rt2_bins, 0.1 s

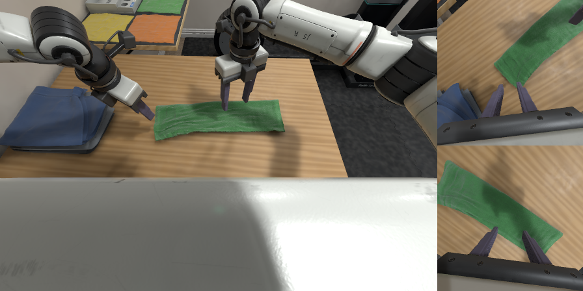R 508 -55 907, 1 2 -100, 46 -89 -1, 68. L 450 229 927, 24 -2 -97, -49 -87 -11, 37. Base. Head 0 63. Camera 133 0 1323, 45 0 -89, 0 -100 0

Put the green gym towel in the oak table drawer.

0 131 137 122 127 129 116 116 128 128 128 128 128 128 182 128 128 128 128 128
